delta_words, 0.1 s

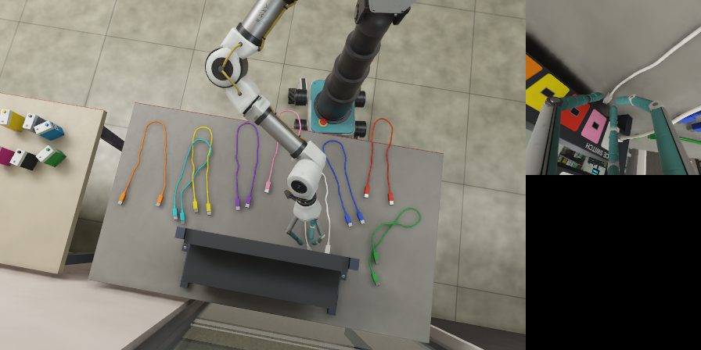R 155 1177 17, 15 81 -57, 97 0 25, 22, tips 0 -31 199, 10 5 199, -9 6 200. Base. Camera 1218, 0 98 20, 100 0 0

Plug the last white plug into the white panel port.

R right 2 down 15 near 1 close 1t500500500i500500500m500500500 B500500500
